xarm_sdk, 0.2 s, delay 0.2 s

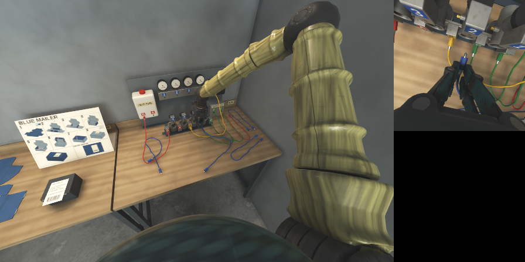R 807 -249 148, 13 1 -99, 3 -100 0, 12. Base. Head -17 44. Camera 128 -24 759, 69 -21 -69, -29 -96 0
arm.set_servo_cartesian([807.2, -248.8, 147.5, -180.0, -7.5, 1.9])
arm.set_gripper_position(95)
base.move(0.0, 0.0, 0.0)
head.move(-16.9, 43.9)

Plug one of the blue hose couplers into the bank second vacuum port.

arm.set_servo_cartesian([818.9, -246.2, 148.2, -180.0, -7.4, 1.9])
arm.set_gripper_position(0)
head.move(-16.8, 43.9)
